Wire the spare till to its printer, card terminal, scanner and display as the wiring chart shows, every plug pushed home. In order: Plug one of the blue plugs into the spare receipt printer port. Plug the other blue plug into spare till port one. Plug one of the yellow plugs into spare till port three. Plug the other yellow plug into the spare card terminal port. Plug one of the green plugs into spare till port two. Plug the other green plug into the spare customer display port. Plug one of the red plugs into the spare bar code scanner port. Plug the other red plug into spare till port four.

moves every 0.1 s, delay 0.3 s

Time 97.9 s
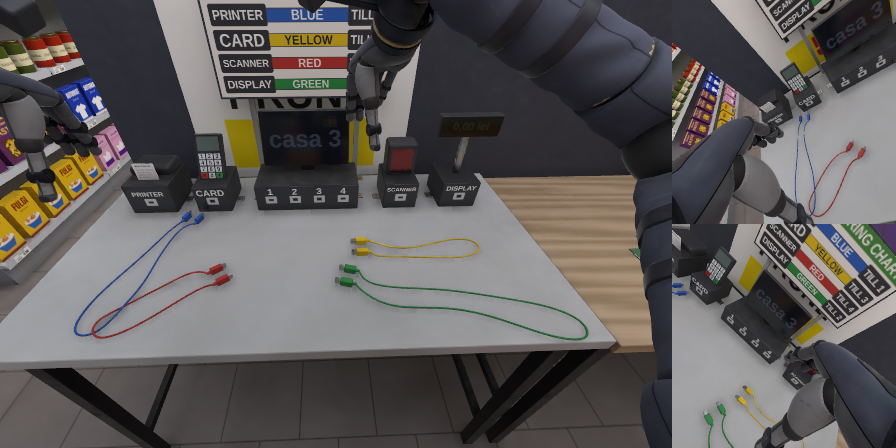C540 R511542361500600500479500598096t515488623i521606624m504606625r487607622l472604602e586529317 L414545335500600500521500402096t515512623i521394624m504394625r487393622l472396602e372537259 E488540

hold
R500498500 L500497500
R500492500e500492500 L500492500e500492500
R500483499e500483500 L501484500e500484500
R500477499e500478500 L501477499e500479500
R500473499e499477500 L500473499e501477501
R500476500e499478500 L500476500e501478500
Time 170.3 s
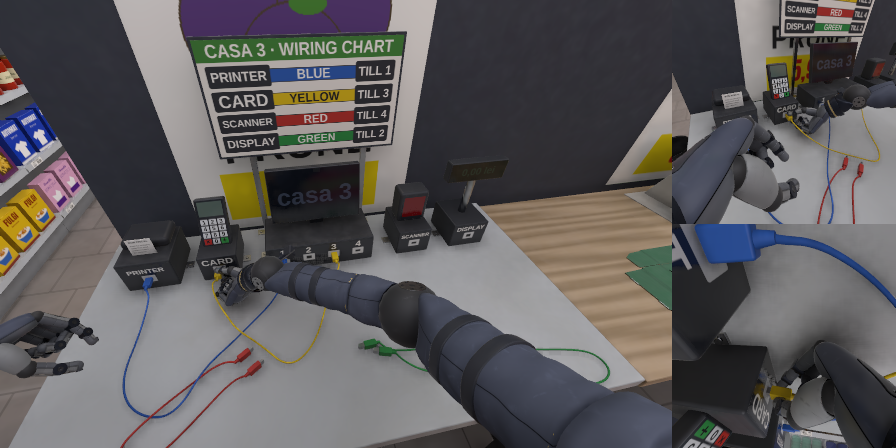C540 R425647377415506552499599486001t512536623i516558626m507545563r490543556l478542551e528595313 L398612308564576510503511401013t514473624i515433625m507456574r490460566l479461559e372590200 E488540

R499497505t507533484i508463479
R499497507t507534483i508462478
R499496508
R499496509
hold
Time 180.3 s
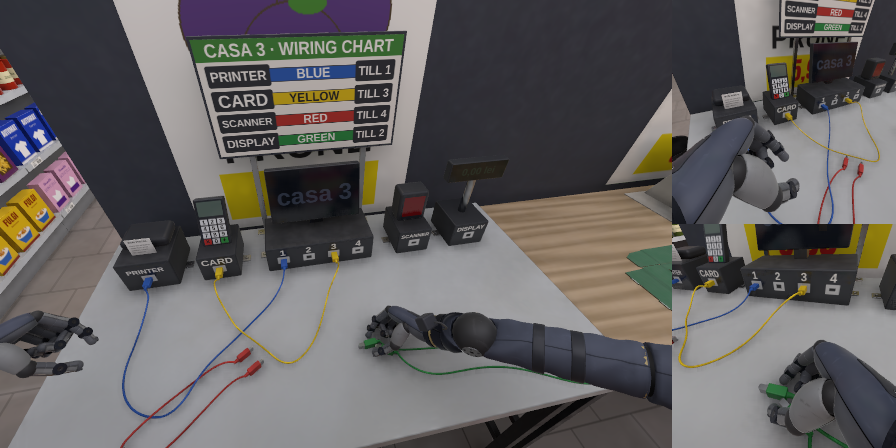C540 R521653333437576481475503597015t515525625i515568625m506543574r490540566l478539559e621588279 L398612308564576510503511401013t514473624i515433625m507456574r490460566l479461559e372590200 E488540

Rt500505500i500497500
Rt500506500i500496500
Rt500506500i500495500
R500500500t500505500i500495500
Rt500505500i500495500
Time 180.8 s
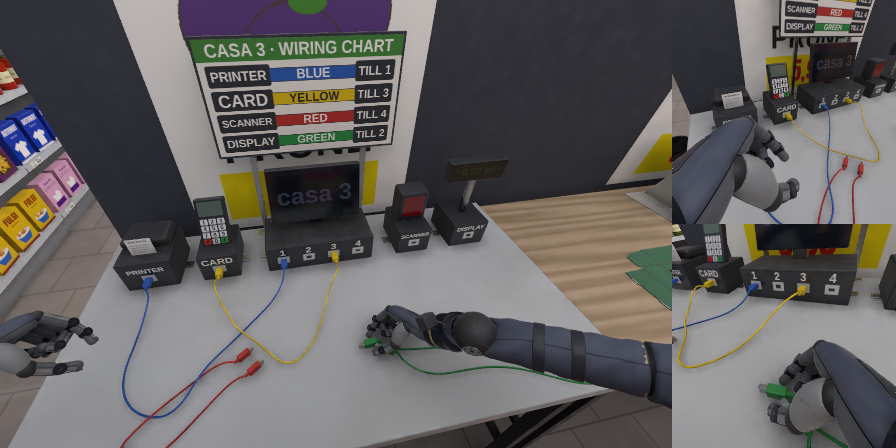C540 R521653333437576481475503597011t515529625i515566625m506543574r490540566l478539559e621588279 L398612308564576510503511401013t514473624i515433625m507456574r490460566l479461559e372590200 E488540

Rt499505500i500495500
Rt500506500i501494500
Rt500504499i500496499
Rt501510496i502490496m500500498r500500498l501500499
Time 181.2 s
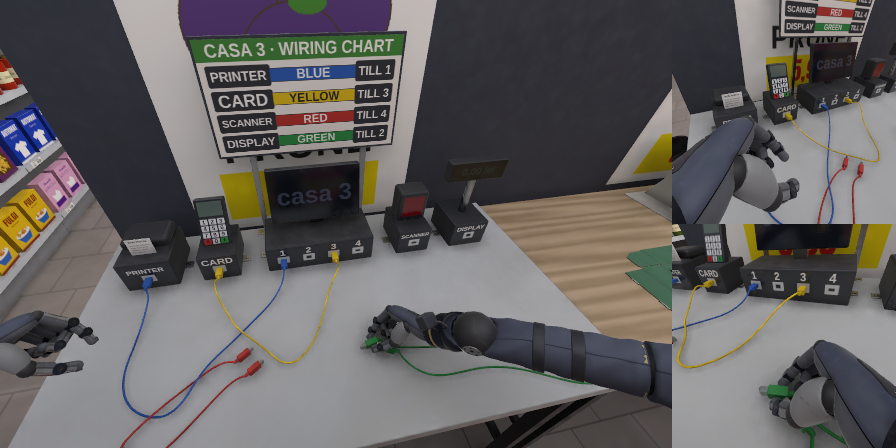C540 R521653333437576481475503597003t515534625i515561626m506543574r490540566l478539559e621588279 L398612308564576510503511401013t514473624i515433625m507456574r490460566l479461559e372590200 E488540

Rt501513495i502488495m500500497r500500497l501500497
Rt501508497i501493497m500500497
R500496500m500500497r500500497l501500497
R500491500i501493498m500500497r500500497
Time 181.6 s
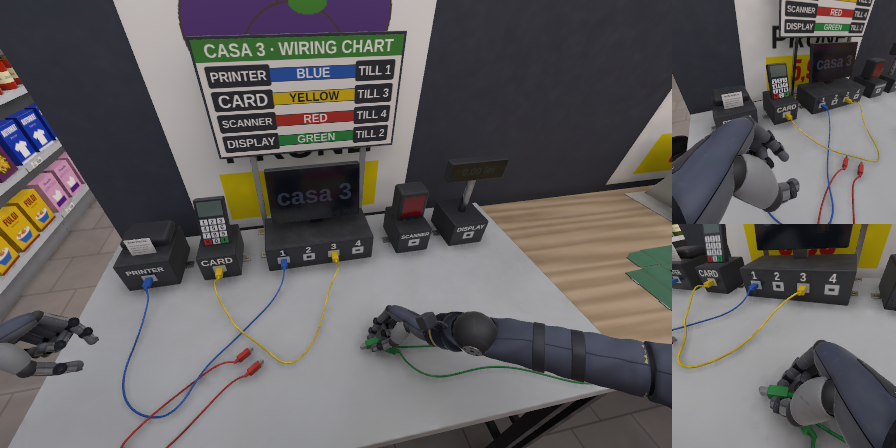C540 R521653333437576481475503597001t515535624i516560625m506543573r490540564l479539558e621588279 L398612308564576510503511401013t514473624i515433625m507456574r490460566l479461559e372590200 E488540

R500486500m500500497l501501498e503489503
R500481500m500500497r500500497l500500498e504487503
R500478500
R500478500m500500497r500501497l500501498
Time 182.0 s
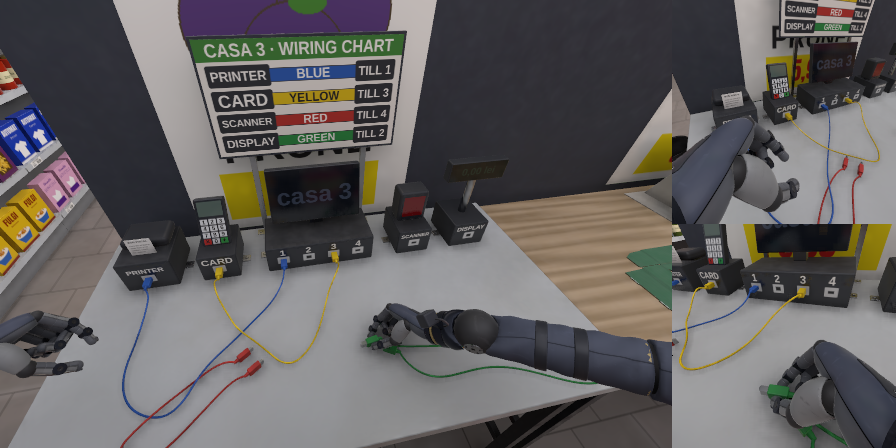C540 R521650333437576481475503597001t516535624i516560625m506544569r490540561l479539555e622585280 L398612308564576510503511401013t514473624i515433625m507456574r490460566l479461559e372590200 E488540

R499480500
R500484500
R500491500m500501498r500501499l500501499
R500498500
